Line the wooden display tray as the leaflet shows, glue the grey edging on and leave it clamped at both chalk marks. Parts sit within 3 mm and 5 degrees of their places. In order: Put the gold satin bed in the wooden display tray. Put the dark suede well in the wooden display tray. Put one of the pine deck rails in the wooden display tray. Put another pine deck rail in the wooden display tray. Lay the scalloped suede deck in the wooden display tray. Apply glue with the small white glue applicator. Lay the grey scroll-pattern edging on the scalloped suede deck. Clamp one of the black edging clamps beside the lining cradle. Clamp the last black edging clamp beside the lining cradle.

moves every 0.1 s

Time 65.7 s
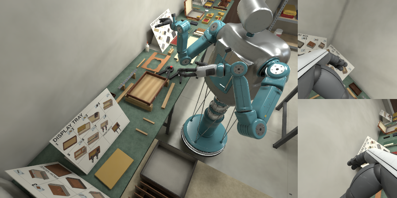C549 R519642553409529529532506595096t515488623i521606624m504606625e571697525 L551635420446538575581501558096t515512623i521394624m504394625e619669352

hold
Lt500502499i500498499
Lt500508497i500491496m500495498
Lt499515492i500485491m500486492
Lt500519487i500478485m500483489
Lt500517487m500484488
Lt502510490m500491492
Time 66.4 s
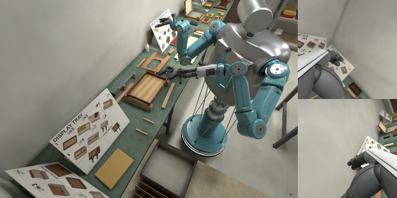C549 R519642553409529529532506595096t515488623i521606624m504606625e571697525 L551635420446538575581501558096t515532611i521375612m504377615e619669352

Lt500505495i500495495m500492493
Lt498502498
Lt499501499
R500500500503500501500e505504498
R499500501507499503500e513510495
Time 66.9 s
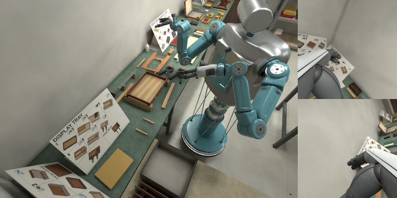C549 R519642553409528529532505595096t515488623i521606624m504606625e571698525 L551635420446538575581501558096t515536606i521370607m504370608e619669352

R498499504511498505500
R497499507514498506500
R495498511517498507500
R493497513518498507500
R492496513517497507500
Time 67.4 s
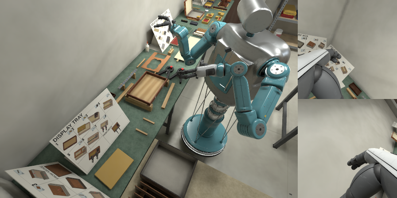C549 R516640557406510531529483594096t515488623i521606624m504606625e585704535 L551635420446538575581501558096t515536606i521370607m504369608e619669352

R492496512517496507500
R492498511517494507500
R492501509517492506500
R492503505516491504500
R492505501515489502500
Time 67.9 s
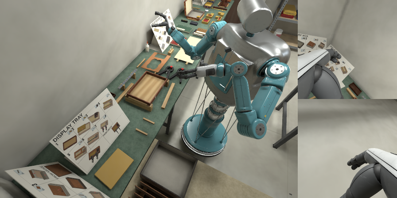C549 R511639562402491519521458588096t515488623i521606624m504606625e601704553 L551635420446538575581501558096t515536606i521370607m504369608e619669352

R492506497514488501500
R492508495513486501500
R493509493512485500500
R494511492511485498500
R495512492510485497500
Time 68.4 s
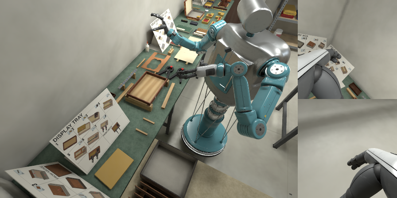C549 R507643558401489492500438578096t515488623i521606624m504606625e614699566 L551635420446538575581501558096t515536606i521370607m504369608e619669352

R495513491509484496500
R496514491508484495500
R497515491507484494500e515483518
R498517490506484493500
R499518490506484492500
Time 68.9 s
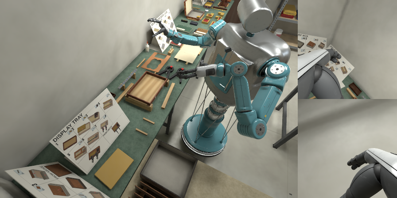C549 R506652551407502462472429565096t515488623i521606624m504606625e622691575 L551634420446538575581501558096t515536606i521370607m504369608e619669353

R500518491505484492500
R500518491505484491500
R500519491504484490500
R501519491504484490500
R501520491504485489500
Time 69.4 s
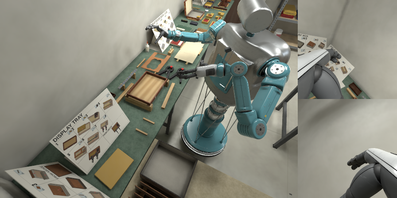C549 R507663545425520438444431546096t515488623i521606624m504606625e624685579 L551635420446538575581501558096t515536606i521370607m504369608e619669352

R502520492504485489500
R503520493503486488500
R504520494503486487500
R505520494503486487500
R505520495503487487500e493478514
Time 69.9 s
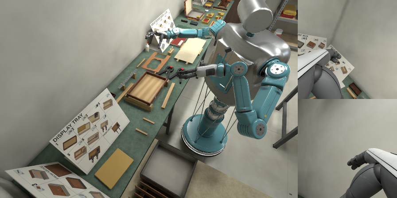C549 R509674541450539423420444523096t515488623i521606624m504606625e622677585 L551635420446538575581501558096t515536606i521370607m504369608e619669352

R506520496503488486500e491475515
R506520496504488485500e489477513
R506518497503488485500e487479511
R505517497503488485500
R504515497503488486500
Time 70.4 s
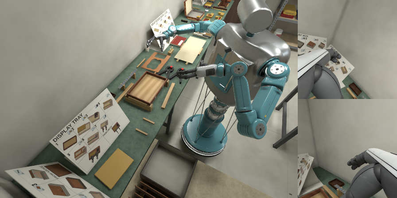C549 R514685539481553417406467501096t515488623i521606624m504606625e616666592 L551635420446538575581501558096t515536606i521370607m504369608e619669352

R503513497503489486500
R502510498503490487500
R501506499503491489500
R500502500501495493500
R499500500500498497500
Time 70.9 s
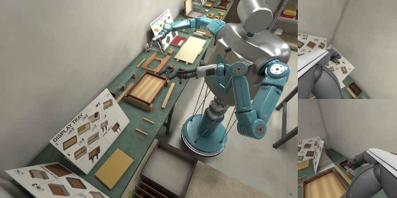C549 R516689538506558419402488484096t515488623i521606624m504606625e606658594 L551635420446538575581501558096t515536606i521370607m504369608e619669352

R500500500
hold
hold
R501500501e505529490 Le504490492
Re504568471 Le509480484
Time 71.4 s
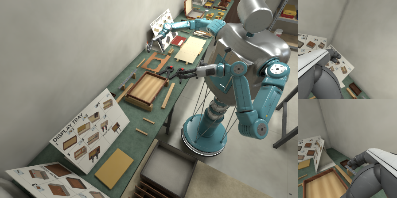C549 R516689538507558419402488483096t515488623i521606624m504606625e607662592 L551635421446538575581501558096t515536606i521370607m504369608e620667351

R499500499e495576459 Le509479484
R498501498501500500500e491548468
Re495518486
hold
hold
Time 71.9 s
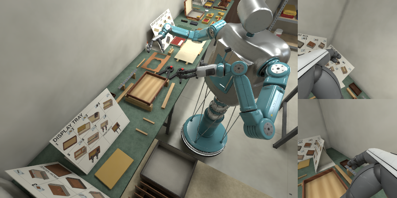C549 R516690538507558419402488483096t515488623i521606624m504606625e605684580 L551635420446538575581501558096t515536606i521370607m504369608e622662347

hold
B503502498
B509506492
B518512483
B527519475
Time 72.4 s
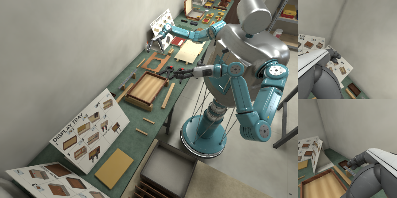C549 R515689538504558419402488487096t515488623i521606624m504606625e605684578 L545634419449538577583501555096t515536606i521370607m504369608e616662344

B536524468
B543528463
B548531458
B552533454
B554534452
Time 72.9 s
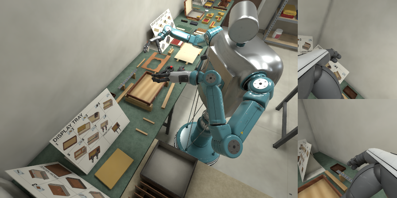C549 R508689534491558419401488502096t515488623i521606624m504606625e604684560 L519635412461538584591501541096t515536606i521370607m504369608e580662328

R499500500 B555535451
B554535452
B551533454
B547530458
B542527463
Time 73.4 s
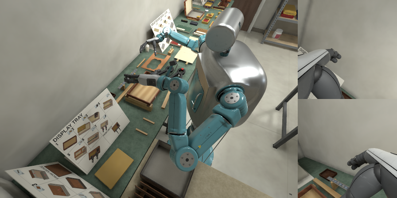C549 R499689532477558422403488519096t515488623i521606624m504606625e598684541 L489635409477538589597501525096t515536606i521370607m504369608e534662316

B535523469
B527517476
B518512484
B508506492
hold
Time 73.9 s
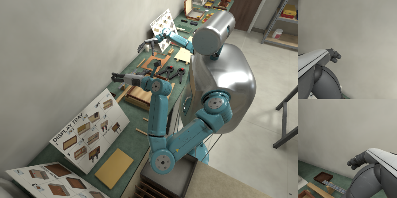C549 R496689531472558424404488526096t515488623i521606624m504606625e595684532 L478635410483538591598501518096t515536606i521370607m504369608e512662314

hold
hold
hold
hold
hold
Li500501501m500501501
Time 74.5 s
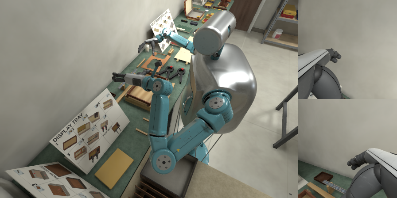C549 R496689532472558424404488526096t515488623i521606624m504606625e595684532 L478635410483538591598501518096t515536606i521370607m504369608e512662314

L499501499502501496500t500497503i500501500m500501500
L498502497505503492500t500494504i500505503m500503501
L497505493507505489500t500498501i500502502m500502502
L496508490509506486500t500497502i500502502m500501501
L495510487510506485500t500487508i499508504m500505502
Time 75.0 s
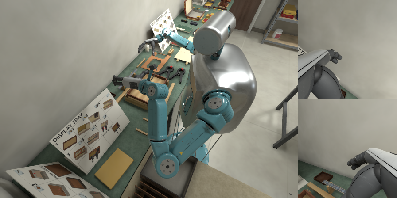C549 R496689532472558424404488526096t515488623i521606624m504606625e595684532 L478636408494531595598484511096t515533609i521373609m504372610e517665310

L495511484510506485500t500499501i500500501m500500501
L495513482509506484500t500493504i500506503m500504502
L494515481509506484500t500506497i500497499m500499501
L493516480510506485500t500498502i500502502m500502501
L493516479510506485500t500491505i500506503m500503501
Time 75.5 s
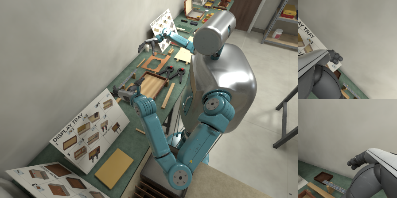C549 R496689532472558424404488526096t515488623i521606624m504606625e595684532 L476643399511512599590456495096t515528613i521377612m504374612e528669301

L494516478510506485500t500504498i500498499m500500501
L494517478510506485500
L494518479510506484500m500498500
L494518479510505484500
L494517480510504485500
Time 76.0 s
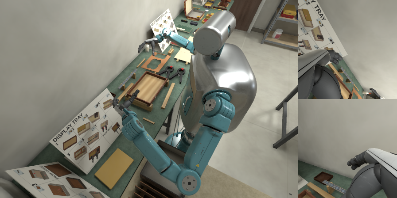C549 R496689532472558424404488526096t515488623i521606624m504606625e595684532 L473651387522488597573436476096t515532611i521375611m504374613e536674299

L495516482510504485500
L495516484510503484500
L496515485511502484500
L496514486511502485500
L496514488511501485500
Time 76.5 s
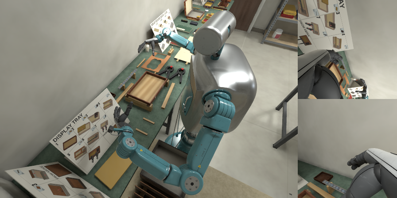C549 R496689531472558424404488526096t515488623i521606624m504606625e595684532 L470658378520463591551425458096t515532611i521375611m504374612e540680300

L496513489511500484500
L497512490511500484500
L497511491511499485500
L497511492511499485500
L498510493511498484500
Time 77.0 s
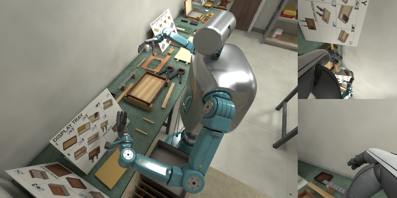C549 R496689531472558424404488526096t515488623i521606624m504606625e595684532 L468664372505441581529424442096t515532611i521375611m504374612e544685303

L498510494511498484500
L498509495511498485500
L498508496511497485500
L499508496511497484500
L499508496511497484500
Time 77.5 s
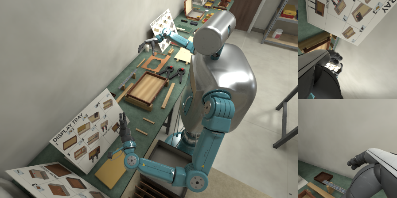C549 R496689532472558424404488526096t515488623i521606624m504606625e595684532 L466668369482427566511431428096t515532611i521375611m504374612e550690305

L499508496511497485500
L499507497511496485500
L499507497510496485500
L498508497510496484500
L498508497511496484500
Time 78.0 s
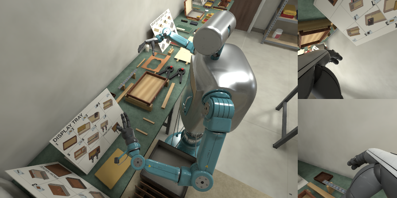C549 R496689531472558424404488526096t515488623i521606624m504606625e595684532 L464672366457424549499446416096t515532611i521375611m504374612e557693306

L499507497511496485500
L499507497510495485500
L499508497509495484500
L499507497510495484500
L499506497509495485500
